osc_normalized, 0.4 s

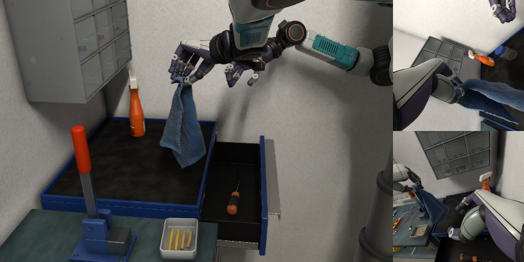R 430 158 414, -34 73 -59, 91 42 1, 45, tips 15 17 122, 21 77 123, 4 77 123, -12 78 120, -28 80 107. L 430 371 467, 47 38 -80, -87 34 -35, 0, tips 16 -39 122, 19 -53 121, 5 -51 124, -13 -48 119, -28 -50 106. Camera -232 933 765, 66 -60 -45, -68 -73 -2

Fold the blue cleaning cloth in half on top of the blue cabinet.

[-0.090, 0.143, -0.187, 0.384, 0.145, 0.129, 0.02, 0.000, 0.000, 0.000, 0.000, 0.000, 0.000, 0.000, 0.000, 0.000, 0.000, 0.000, 0.000, 0.000, 0.000, 0.000, -0.118, -0.077, 0.016, 0.074, -0.136, -0.389, 1.00, 0.000, 0.000, 0.000, 0.000, 0.000, 0.000, 0.000, 0.000, 0.000, 0.000, 0.000, 0.000, 0.000, 0.000, 0.000]
